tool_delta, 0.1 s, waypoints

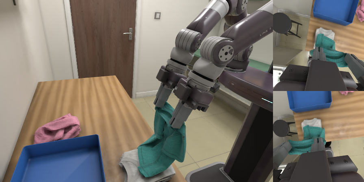R 96 294 494, -31 94 -14, -36 2 93, 5. L 132 294 385, -33 94 -11, -35 -2 93, 4. Base. Camera 1326, 2 45 89, 100 -5 0

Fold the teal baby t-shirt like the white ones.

R500500500500500500502 L500499500500500499501 B500500500
